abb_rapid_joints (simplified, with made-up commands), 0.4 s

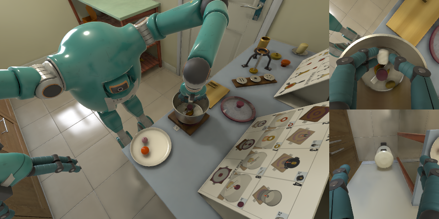R joints 10 127 29 100 -54 92 119, 426 -368 1053, 0 0 -100, 0 100 0, 126, tips 0 -75 146, 12 74 147, -12 74 147. L joints 136 55 -100 99 -62 100 103, 443 159 955, -24 33 -91, 81 58 0, 17, tips 0 16 146, 12 -18 147, -12 -18 147. Torso joints 389. Base. Camera 683 -198 1422, -47 40 -79, 69 72 -5
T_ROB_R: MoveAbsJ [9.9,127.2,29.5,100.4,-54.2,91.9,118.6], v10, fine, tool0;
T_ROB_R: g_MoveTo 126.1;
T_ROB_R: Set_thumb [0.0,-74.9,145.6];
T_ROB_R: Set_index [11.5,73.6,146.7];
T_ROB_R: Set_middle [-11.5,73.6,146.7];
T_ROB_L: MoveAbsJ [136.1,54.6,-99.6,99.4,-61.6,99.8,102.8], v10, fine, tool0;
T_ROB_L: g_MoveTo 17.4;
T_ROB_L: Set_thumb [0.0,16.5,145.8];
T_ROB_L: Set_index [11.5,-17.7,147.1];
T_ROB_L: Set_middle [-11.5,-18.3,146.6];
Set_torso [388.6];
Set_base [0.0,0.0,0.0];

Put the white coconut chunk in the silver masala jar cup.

T_ROB_L: MoveAbsJ [135.0,54.4,-100.0,99.3,-62.5,98.8,103.2], v30, fine, tool0;
T_ROB_L: g_MoveTo 2.5;
T_ROB_L: Set_thumb [0.0,11.9,144.3];
T_ROB_L: Set_index [11.5,-13.8,146.1];
T_ROB_L: Set_middle [-11.5,-16.1,145.9];
Set_base [0.0,0.1,0.0];
